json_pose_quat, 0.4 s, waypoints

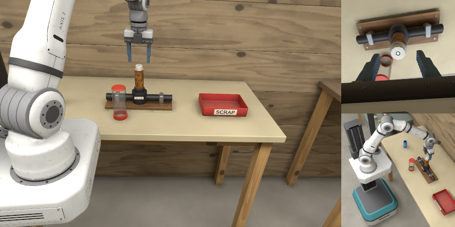R 306 487 216, -1 0 -100, 99 -13 -1, 67. Base. Camera 302 -510 552, 13 85 -52, 99 -12 5
{"arm": {"position": [0.306, 0.487, 0.216], "rotation": [0.004, -0.752, -0.659, 0.003], "gripper": 0.067}, "base": [0.000, 0.000, 0.000]}

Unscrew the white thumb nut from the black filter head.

{"arm": {"position": [0.306, 0.488, 0.193], "rotation": [0.004, -0.750, -0.661, 0.002], "gripper": 0.027}}
